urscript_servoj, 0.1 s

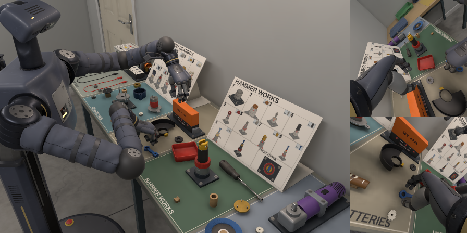R joints 67 8 -94 114 30 -88 83, 391 106 36, 0 0 -100, 92 40 0, 36, tips 15 22 124, 23 72 125, 6 72 125, -10 40 66, -21 39 60. L joints 63 51 -45 105 87 -80 -13, 531 191 211, 2 -1 -100, -52 85 -1, 38, tips 15 -21 124, 24 -73 125, 6 -73 125, -10 -40 66, -22 -39 59. Torso joints 675. Base. Camera 508 -972 836, 1 85 -53, 100 -2 -2
servoj([1.1698, 0.1375, -1.6490, 1.9951, 0.5154, -1.5396, 1.4482]) # right
rq_move(160) # right
set_thumb([0.015, 0.022, 0.124]) # right
set_index([0.023, 0.072, 0.125]) # right
set_middle([0.006, 0.072, 0.125]) # right
set_ring([-0.010, 0.040, 0.066]) # right
set_little([-0.021, 0.039, 0.060]) # right
servoj([1.1058, 0.8821, -0.7841, 1.8254, 1.5115, -1.3894, -0.2248]) # left
rq_move(154) # left
set_thumb([0.015, -0.021, 0.124]) # left
set_index([0.024, -0.073, 0.125]) # left
set_middle([0.006, -0.073, 0.125]) # left
set_ring([-0.010, -0.040, 0.066]) # left
set_little([-0.022, -0.039, 0.059]) # left
set_torso([0.675])
set_base([0.000, 0.000, 0.0000])

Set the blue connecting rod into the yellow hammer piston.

servoj([1.1414, 0.1388, -1.6739, 1.9726, 0.4769, -1.5134, 1.4521]) # right
rq_move(159) # right
set_thumb([0.015, 0.021, 0.124]) # right
set_middle([0.006, 0.073, 0.125]) # right
set_little([-0.021, 0.040, 0.060]) # right
rq_move(155) # left
set_index([0.024, -0.074, 0.125]) # left
set_little([-0.021, -0.039, 0.059]) # left
set_base([0.000, 0.000, -0.0002])
